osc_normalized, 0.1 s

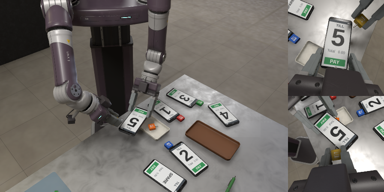R 551 -5 954, -19 59 -78, 95 31 0, 25. L 495 89 931, 50 -34 -80, -57 -82 -1, 67. Camera 1180 5 1592, -76 11 -65, 13 99 1

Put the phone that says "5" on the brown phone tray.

[-0.023, 0.044, -0.001, 0.000, -0.011, 0.028, 0.71, -0.081, 0.117, 0.022, 0.006, -0.002, -0.088, -0.18]
